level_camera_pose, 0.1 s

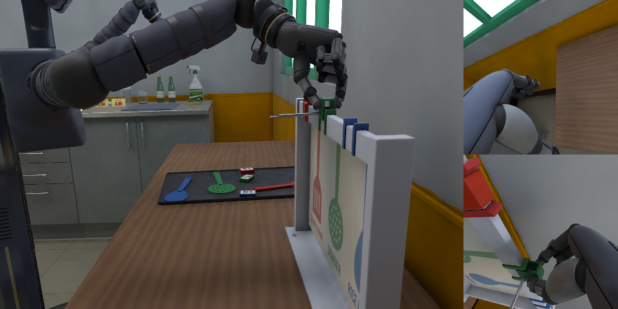R 146 57 562, 4 77 -64, 100 -4 2, 6, tips 16 32 124, 17 60 126, 6 45 63, -10 43 56, -22 42 51. L -246 -61 1568, 0 100 0, -90 0 -44, 96, tips 15 12 123, 21 -106 124, 4 -106 125, -13 -107 122, -28 -104 102. Base. Camera 377, -1 24 97, 100 3 0
R536514390504577436600496502006t500500500i500500500m500500500r500500500l500500500 L438485642500600500410500456096t500500500i500500500m500500500r500500500l500500500 B500500500

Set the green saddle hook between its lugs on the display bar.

R536518390505576435600495502000t502516495i502485495
